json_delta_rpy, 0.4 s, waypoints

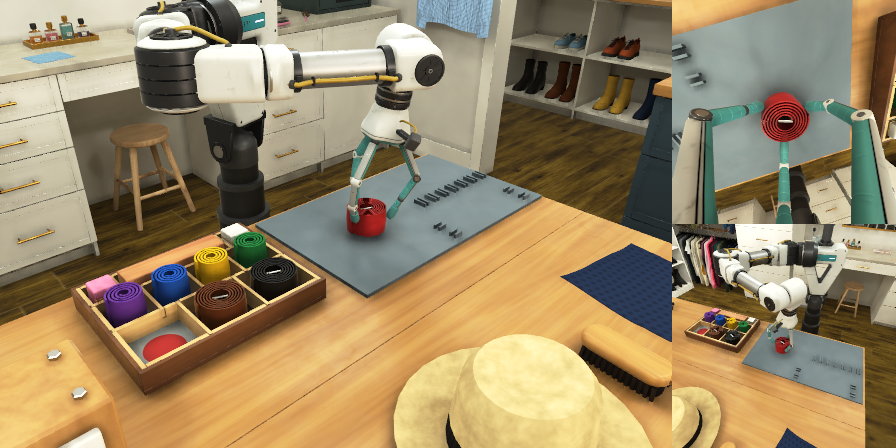R 492 -194 54, -15 -9 -98, -86 -48 18, 71, tips 0 -41 199, 36 21 199, -37 22 199. Base. Camera 937 -999 543, -47 73 -49, 84 54 -1

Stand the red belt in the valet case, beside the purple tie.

{"arm": {"position": {"x": -10.9, "y": -55.7, "z": 62.3}, "grip": 0.32, "thumb": {"thumb_x": 0.0, "thumb_y": 10.1, "thumb_z": -1.5}, "index": {"index_x": -14.0, "index_y": -8.4, "index_z": -2.6}, "middle": {"middle_x": 14.3, "middle_y": -8.6, "middle_z": -2.7}}, "base": {"forward": 0.1, "left": -0.2, "turn_left": 0.0}}
